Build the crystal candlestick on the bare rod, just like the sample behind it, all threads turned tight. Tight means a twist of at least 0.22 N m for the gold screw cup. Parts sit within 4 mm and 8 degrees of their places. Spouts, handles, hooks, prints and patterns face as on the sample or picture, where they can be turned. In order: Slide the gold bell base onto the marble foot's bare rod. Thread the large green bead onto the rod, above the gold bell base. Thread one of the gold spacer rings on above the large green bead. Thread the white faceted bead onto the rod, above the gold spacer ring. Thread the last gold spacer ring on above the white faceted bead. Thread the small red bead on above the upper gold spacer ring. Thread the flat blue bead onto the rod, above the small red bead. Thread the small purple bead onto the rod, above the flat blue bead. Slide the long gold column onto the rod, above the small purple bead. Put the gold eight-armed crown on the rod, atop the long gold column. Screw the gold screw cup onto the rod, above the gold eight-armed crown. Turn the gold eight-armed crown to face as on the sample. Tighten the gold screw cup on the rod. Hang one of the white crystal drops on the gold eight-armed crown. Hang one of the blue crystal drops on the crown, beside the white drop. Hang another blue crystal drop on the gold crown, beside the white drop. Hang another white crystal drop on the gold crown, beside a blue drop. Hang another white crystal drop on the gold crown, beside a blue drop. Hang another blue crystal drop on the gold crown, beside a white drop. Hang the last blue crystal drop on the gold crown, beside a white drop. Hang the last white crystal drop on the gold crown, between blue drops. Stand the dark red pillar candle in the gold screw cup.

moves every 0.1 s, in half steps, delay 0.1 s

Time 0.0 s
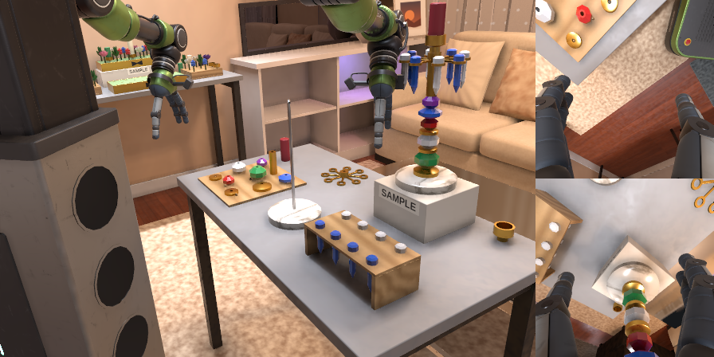C522 R562576499500600500530500595126t500425646i512574647m488574647e527491445 L428576546500600500470500405126t500575645i512426647m488426647e409490485

R499500497 L499500497
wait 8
R495502501 L501504498502502497500t500499500i500501500m500501500
R474508517503498502500 L521514496506516485500t500491500i500509500m500509500
R450514536508494502500t500504500i500496500m500496500 L544526491512532470500t500488500i500512500m500512500
R432524546523482508500t500512500i500488500m500488500 L565534484519550458500t500489500i500511500m500511500
R427526543538468515500 L573536477522560453500t500489500i500511500m500511500
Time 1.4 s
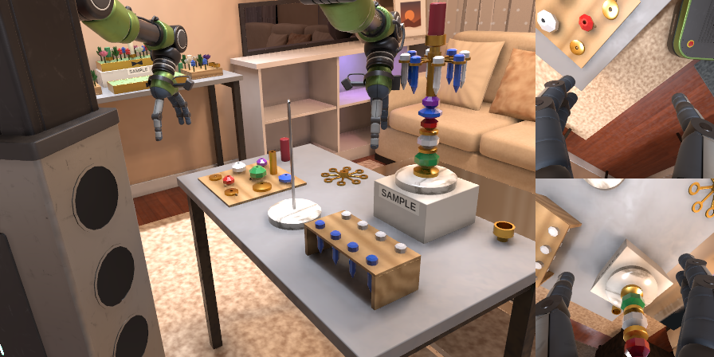C522 R560577501499600501529499596126t500426646i512573647m488573647e526491446 L431578546506600502464504407117t500568646i512434647m488434647e409492483

R434518522550456517500t500511499i500490499m500490499 L575530469526566450500t500489500i500511500m500511500
R446500494557448517500t500511499i500490499m500490499 L575522462526568450500t500489500i500511500m500511500
R451478465561442514500t500511500i500489500m500489500 L571514453529572454500t500489500i500511500m500511500
R449456443560438509500t500512500i500488500m500488500 L565508447529572457500t500489498i500511497m500511497
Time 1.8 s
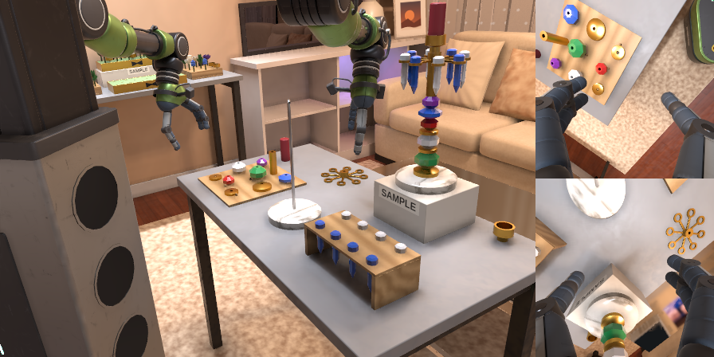C522 R549580507489597522511479597100t500441645i512558647m488558647e519501437 L444583542533594507439527425090t500554646i512447647m488447647e407501473

R444436424558434503500t500513500i500487500m500487500 L557504441530574460500t500489493i500511493m500511493
R440420412555434497500t500512500i500488500m500488500 L550500437533576463500t500488488i500512488m500512488
R442412400551434492500t500512500i500488500m500488500 L543496433533576466500t500494498i500504499m500504499
R450408395547434486500t500512500i500488500m500488500 L538492430535576472500t500488498i500509497m500509497
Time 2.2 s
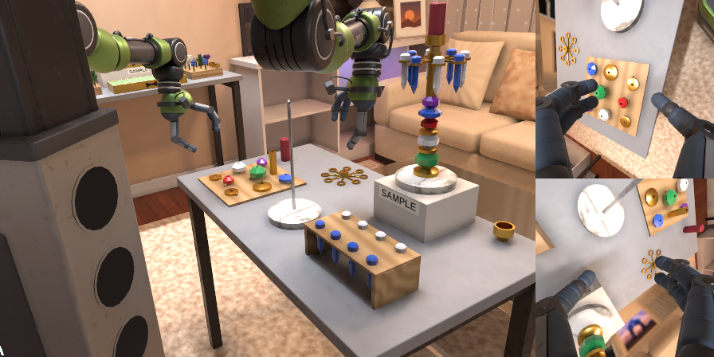C522 R541572498474585545480450584071t500456645i512544646m488544646e508514412 L454583533556583503425552459061t500540640i512462640m488462640e404508461

R472416392544432479500t500512500i500488500m500488500 L534490429536576474500t500498497i500501498m500501498
R497430392543432474500t500512500i500488500m500488500 L531490430537578475500t500491495i500507496m500507496
R528452391538432466500t500503500i500498500m500498500 L528492435540578479500t500485493i500511496m500511496
R552472394533432459500t500513497i500490498m500490498 L526494439540578482500t500502500i500498500m500498500
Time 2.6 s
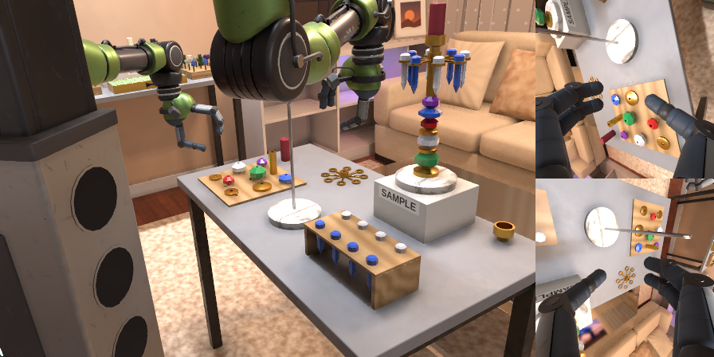C522 R535558482463576554449435556044t500469646i512530647m488530647e497518392 L460582522567574492426567503048t500532636i512467637m488467637e401513449

R569486392524434449500t500502500i500498500m500498500 L526498446543576485500t500498498i500502498m500502498
R578492388518436441500t500513497i500490498m500490498 L525502452544576488500t500507496i500497495m500497495
R581496383509442436500t500498501i500499501m500499501 L524506458547574490500t500507499i500495498m500495498
R581496378502446432500t500507498i500495499m500495499 L521508464548574493500t500508500
